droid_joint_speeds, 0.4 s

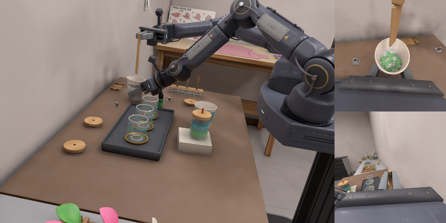R joints 36 74 62 67 17 45 -103, 670 -62 258, 32 95 0, 95 -32 0, 11. L joints -45 84 -41 80 -4 -18 33, 673 -55 30, 78 -21 -59, -26 -97 -1, 50. Torso joints 557. Base. Camera 420 1112 462, 9 -92 -39, -98 -14 12

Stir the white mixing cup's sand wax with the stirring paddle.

[0.00, 0.00, 0.00, 0.00, 0.00, 0.00, 0.00, 1.00, 0.00, 0.00, 0.00, 0.00, 0.00, 0.00, 0.00, 0.52, 0.000, 0.000, 0.000, 0.000]
